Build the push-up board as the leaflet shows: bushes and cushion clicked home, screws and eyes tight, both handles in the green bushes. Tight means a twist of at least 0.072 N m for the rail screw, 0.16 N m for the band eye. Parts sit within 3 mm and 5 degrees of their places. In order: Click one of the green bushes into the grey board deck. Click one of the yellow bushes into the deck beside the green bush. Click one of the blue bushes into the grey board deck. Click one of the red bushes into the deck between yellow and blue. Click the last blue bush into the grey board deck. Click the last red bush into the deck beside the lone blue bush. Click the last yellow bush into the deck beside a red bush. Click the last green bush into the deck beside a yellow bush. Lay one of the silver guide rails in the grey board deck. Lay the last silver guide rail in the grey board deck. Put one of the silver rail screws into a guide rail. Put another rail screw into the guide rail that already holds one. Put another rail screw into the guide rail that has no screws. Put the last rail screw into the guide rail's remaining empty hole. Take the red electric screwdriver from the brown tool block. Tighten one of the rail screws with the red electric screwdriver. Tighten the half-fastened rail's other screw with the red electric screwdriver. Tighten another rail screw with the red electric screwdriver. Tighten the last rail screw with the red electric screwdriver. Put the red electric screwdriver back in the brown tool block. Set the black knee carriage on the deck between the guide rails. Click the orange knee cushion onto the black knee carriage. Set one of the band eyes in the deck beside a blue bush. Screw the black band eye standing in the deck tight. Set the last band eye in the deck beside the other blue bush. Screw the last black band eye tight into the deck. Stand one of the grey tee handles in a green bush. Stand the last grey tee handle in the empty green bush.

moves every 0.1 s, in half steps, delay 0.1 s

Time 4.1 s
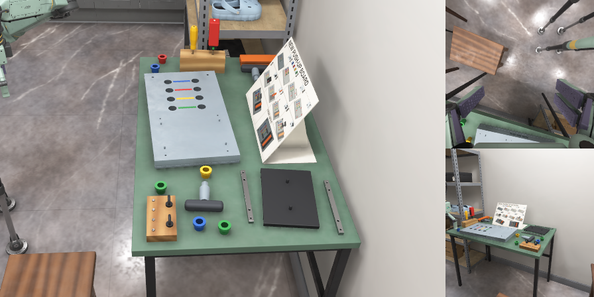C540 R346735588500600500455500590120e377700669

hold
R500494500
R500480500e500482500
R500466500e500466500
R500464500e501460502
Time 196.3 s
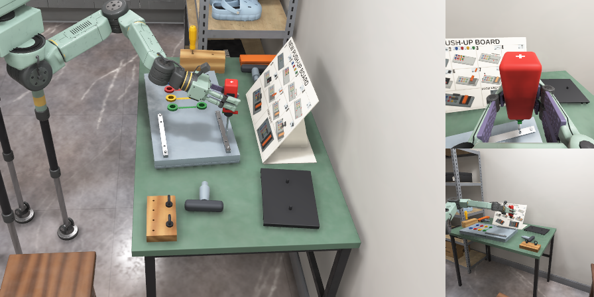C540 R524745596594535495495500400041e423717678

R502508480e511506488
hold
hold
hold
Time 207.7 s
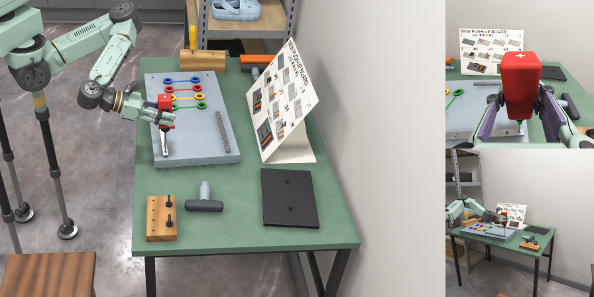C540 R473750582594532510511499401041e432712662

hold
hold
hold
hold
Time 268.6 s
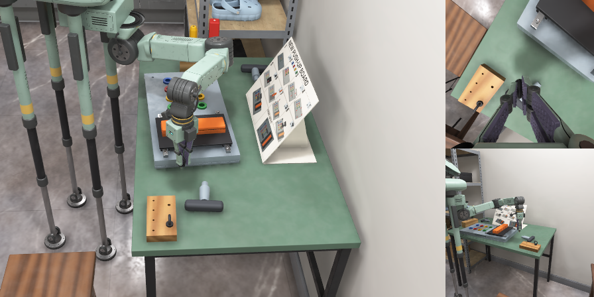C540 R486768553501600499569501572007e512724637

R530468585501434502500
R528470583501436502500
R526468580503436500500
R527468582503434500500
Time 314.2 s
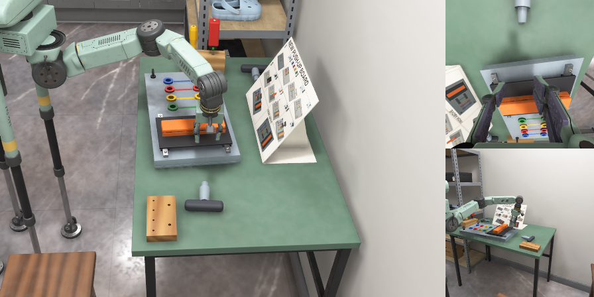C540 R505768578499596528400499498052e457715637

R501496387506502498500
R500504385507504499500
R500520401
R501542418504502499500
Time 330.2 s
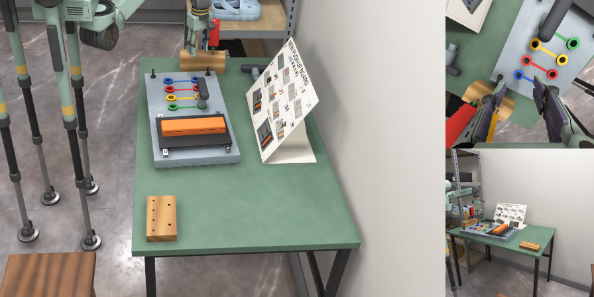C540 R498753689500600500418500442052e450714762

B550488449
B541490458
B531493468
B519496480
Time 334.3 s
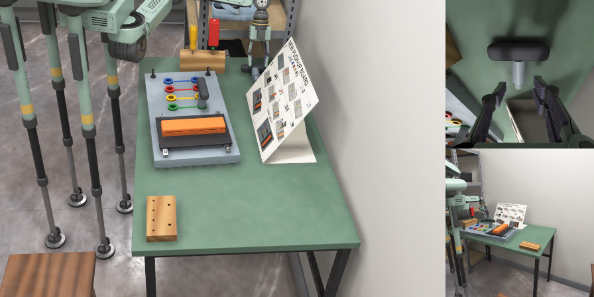C540 R556783725501594465600500503052e465721751

hold
hold
R498500501
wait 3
R498524501
R496548501
R497562500499500498500
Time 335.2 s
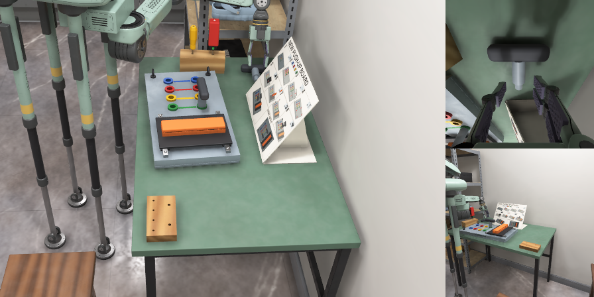C540 R556784725501594466600500503052e465721752

R499558498e496536508
R500538500
hold
hold
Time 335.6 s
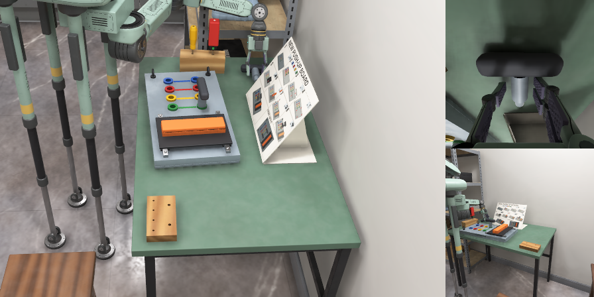C540 R555795725501594465600500503052e465728753

hold
R500500500500500500470
hold
hold
hold
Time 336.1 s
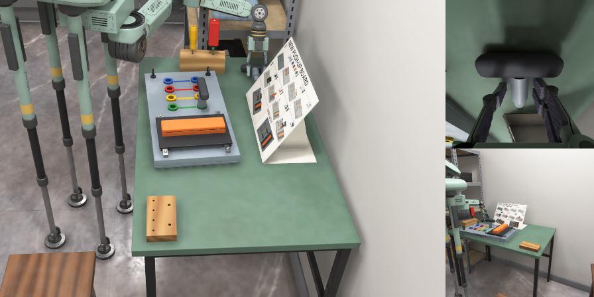C540 R555795725501594465600500503047e465728753

hold
hold
hold
hold
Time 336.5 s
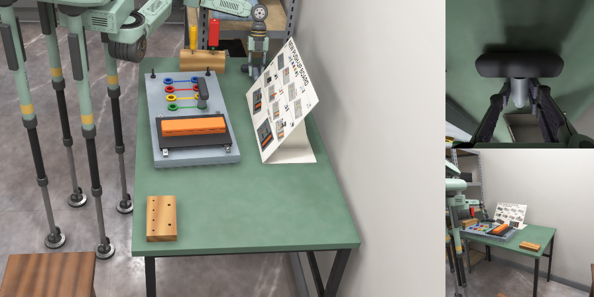C540 R555795725501594465600500503032e465728753

R496480493
R490444479
R481418459
R471412438
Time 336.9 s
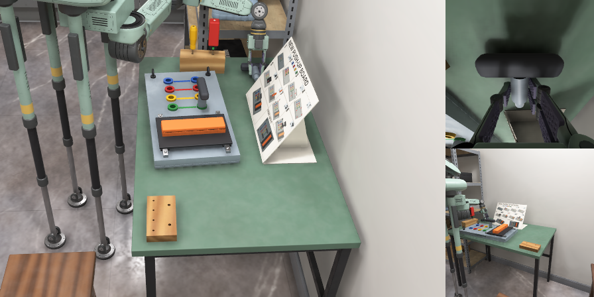C540 R555791724501594465600500503032e464725753

R465418425
R463420422
R461420420e482456491
R463420419e489480496
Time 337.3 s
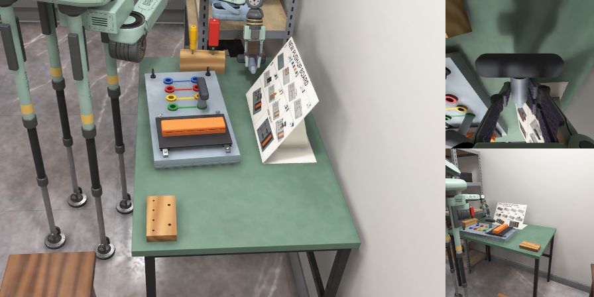C540 R548774710502594466600499503032e459714752

R463420419e495488497
R463420422e503496497
R472438440e506498498
R484466466e506498498
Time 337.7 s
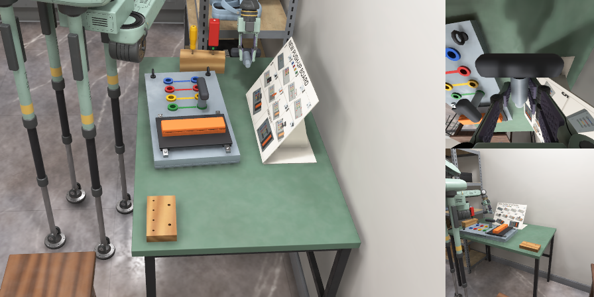C540 R540758693502594466600499503032e457710751

Re504502499
hold
hold
hold
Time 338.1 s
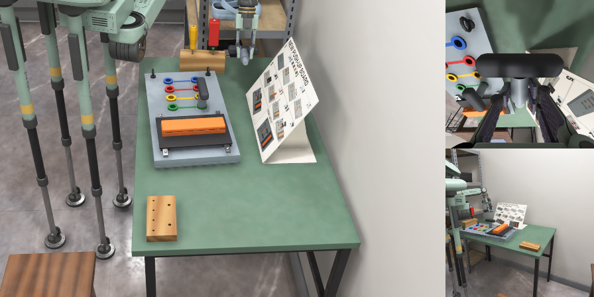C540 R538753689501594465600500503032e458710751

B499500500
B495500500
B487501500
B477502500
R497498500502500499500 B466504500
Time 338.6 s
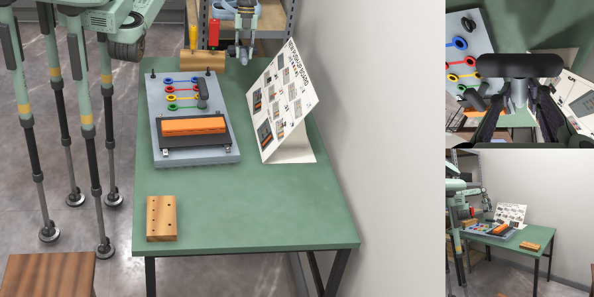C540 R536754690501594465600500503032e456710751

B457504501
B450505501
B443505501
B436506500
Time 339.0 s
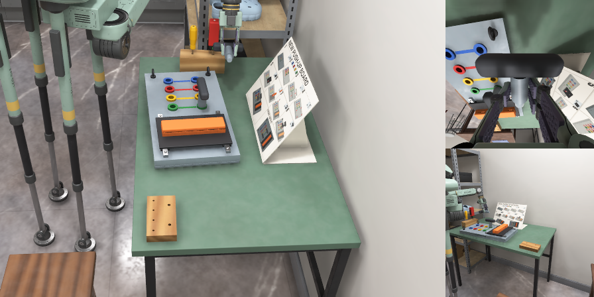C540 R521754694501594466600500503032e440709756

B432507500
B429507500
B427507501
B428507501
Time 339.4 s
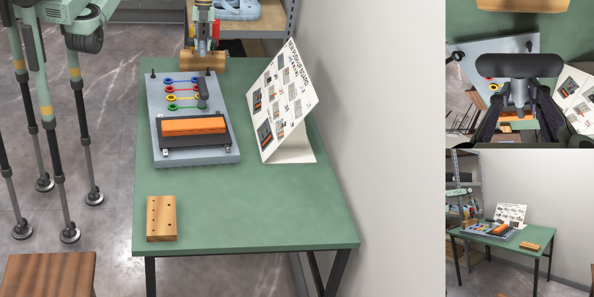C540 R494754702502594466600500503032e413710763

B428507500
B432507500
B434506500
B439506501
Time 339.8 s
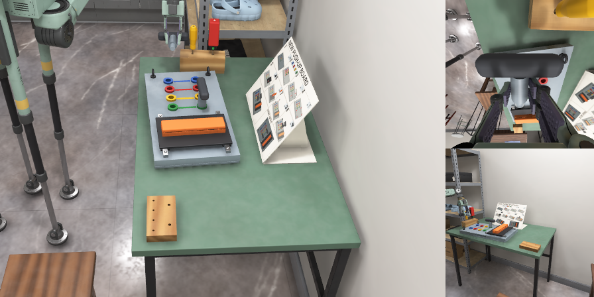C540 R465754710502594466600499503032e384710771

B447505501
B454504500
B463503500
B472503500
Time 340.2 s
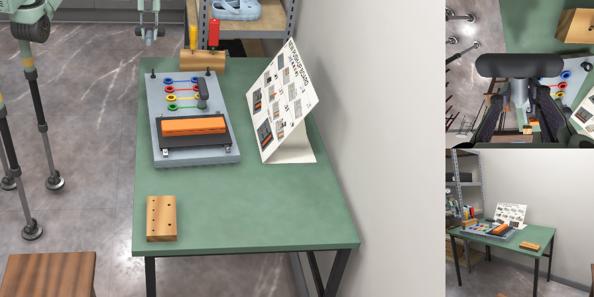C540 R443753717502594465600499504032e362710778

B481502500
hold
hold
hold
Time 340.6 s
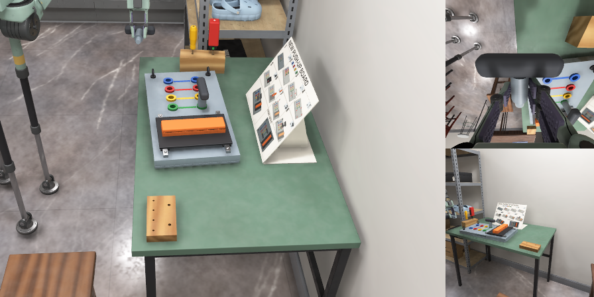C540 R434753719502594465600499503032e354710780

R501500502
hold
hold
hold
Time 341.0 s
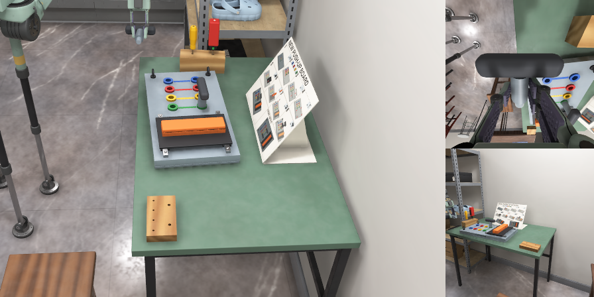C540 R435753719502594466600500503032e354710780

R515510469517514486500e528500490
R531518437535530473500e557500478
R540522417544538465500e579504467
R541520418544536463500e577496461
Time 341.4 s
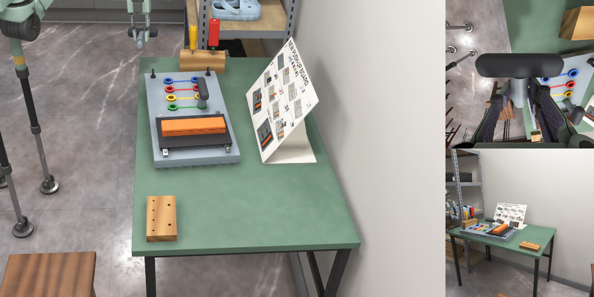C540 R439756711509597480599489489032e364710776

R541520418544538463500e580500456
R539520420544538463500e584508450
R541522418543538464500e584510442
R542520417544538463500e584508435
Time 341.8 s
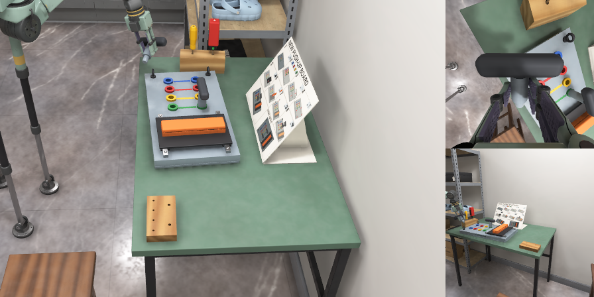C540 R446760697529596502589474462032e376710769

R541520415544538463500e580506427
R540520417544538463500e571492419
R539520420543536464500e565498419
R540518417544538463500e565510416
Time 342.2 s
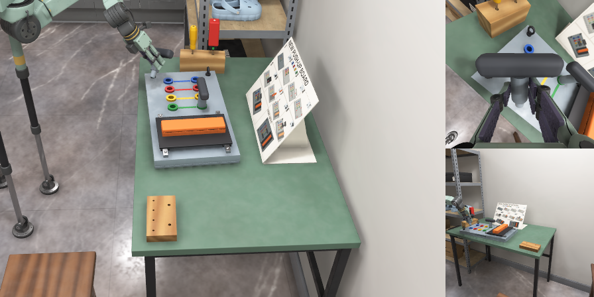C540 R455764680554582518567471432032e393711754

R540520414544538463500
R540518417544538463500
R536516422543538464500
R533518430541538465500
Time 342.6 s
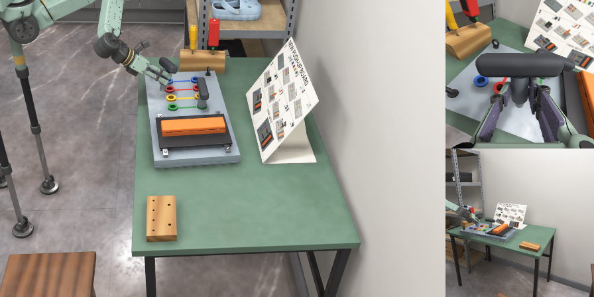C540 R463768663578558523540482410032e404711735

R529524439534530472500
R524528448523520481500
R513522468512510490500
R504512489
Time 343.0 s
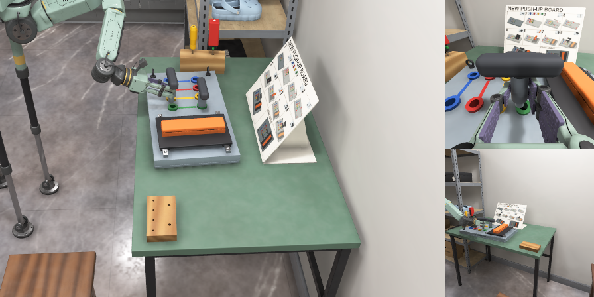C540 R469773649592536517518498402032e410712721

R500504500500502500500
hold
hold
hold
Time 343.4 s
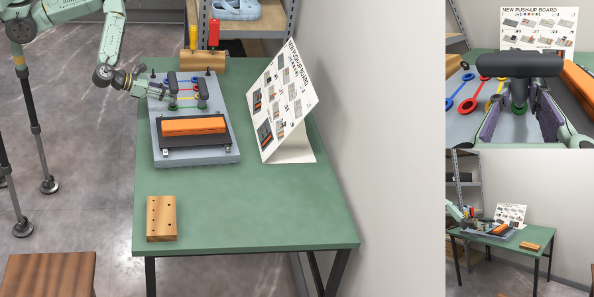C540 R470774648593534515516500401032e411713720

hold
hold
R503500500
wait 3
R500504500
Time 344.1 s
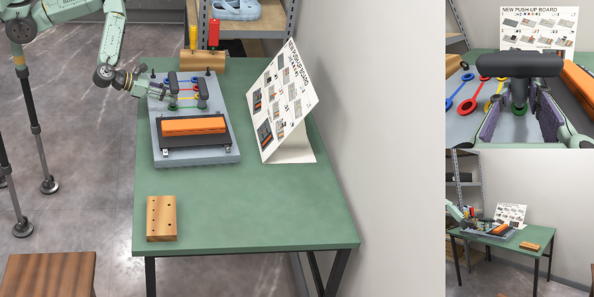C540 R470774648593534515516500401032e411713720

R498508501500500497500
R498512501
R499510498
R500506500
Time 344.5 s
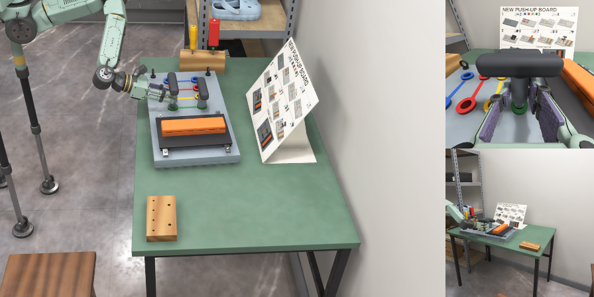C540 R470776648593533515516500401032e411714719

hold
hold
R500500500
R500502500
R500512500
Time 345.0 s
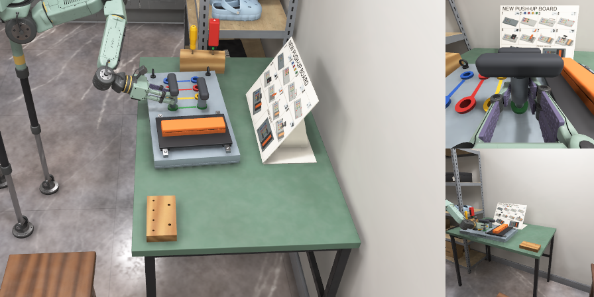C540 R470777648593533515516500401032e411715719

R500522500
R500526500
R497526500
R498516501
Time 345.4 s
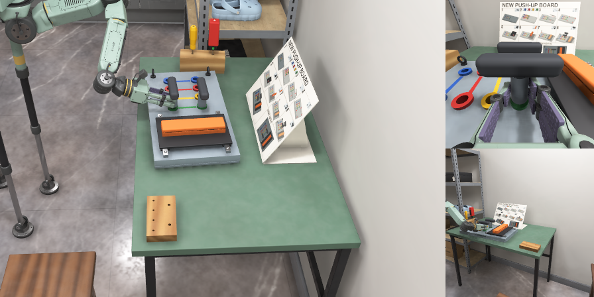C540 R470781648593533515516500401032e412717718

R500506500e500498494
hold
hold
R500502500500500500528
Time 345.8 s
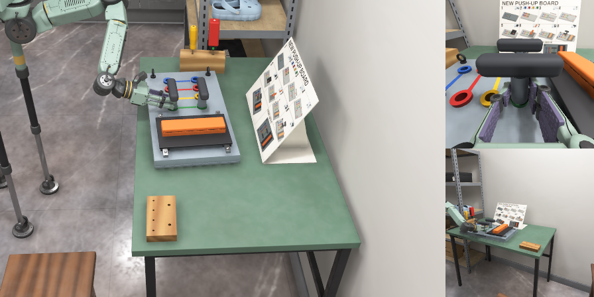C540 R470782648593533515516500401032e413718718

hold
hold
hold
hold
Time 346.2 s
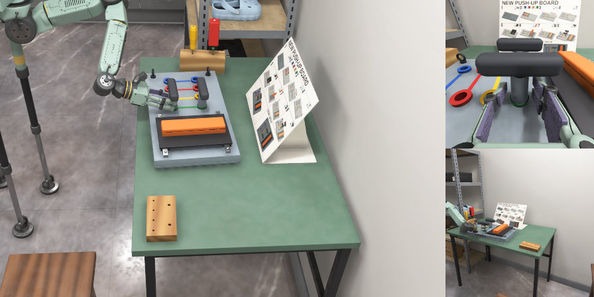C540 R470783648593533515516500401052e413718717

hold
R497498500
R475490495
R451480492
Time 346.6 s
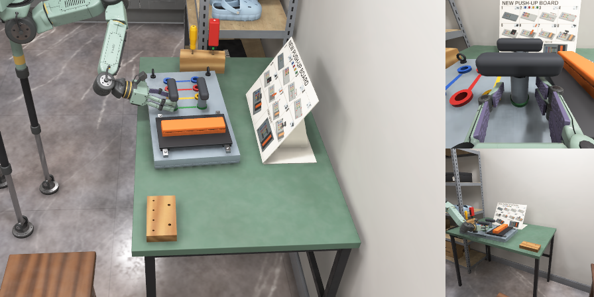C540 R469783648593533515516500401060e413718717

R438470489
R445462491
R466438494
R487416498e478444511
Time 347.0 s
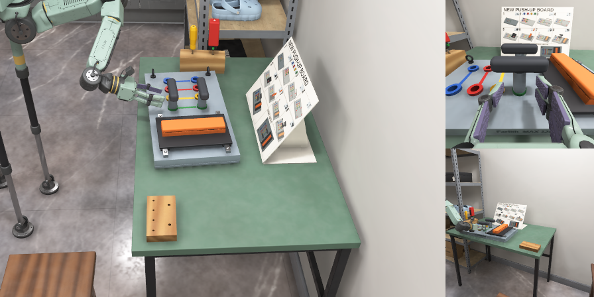C540 R458776646593533515516500401060e412715717

R497402500
R500404500e475458523
R500440500e488484520
R503480500e498498510
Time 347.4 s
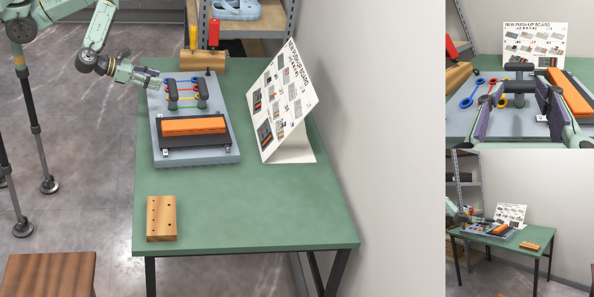C540 R457757646593533515516500401060e407704720

R502498499e501502502
hold
hold
hold
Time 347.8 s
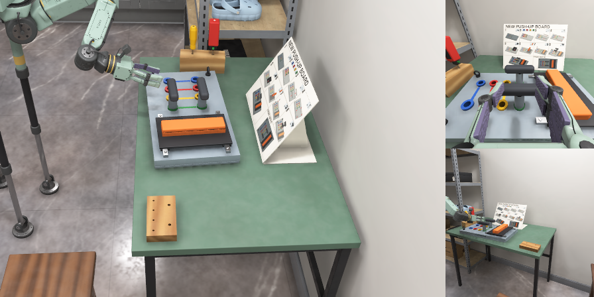C540 R457756646593533515516500401060e407704722

hold
hold
hold
hold
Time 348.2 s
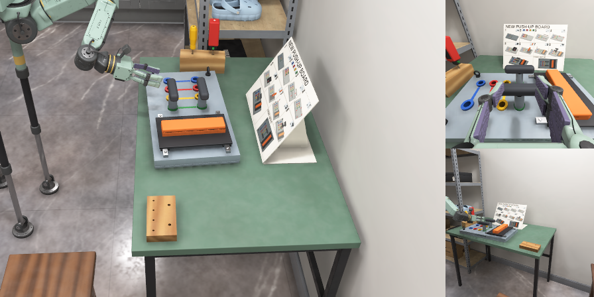C540 R457756646593533515516500401060e407704721

hold
hold
hold
hold
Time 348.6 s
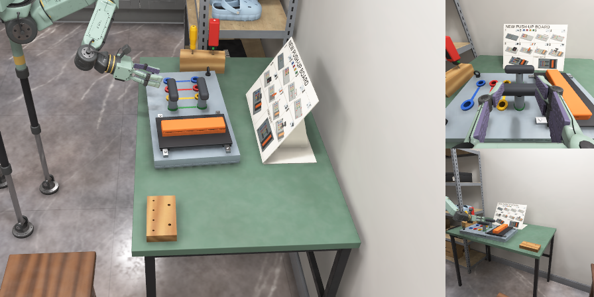C540 R457756646593533515516500401060e407704721

done
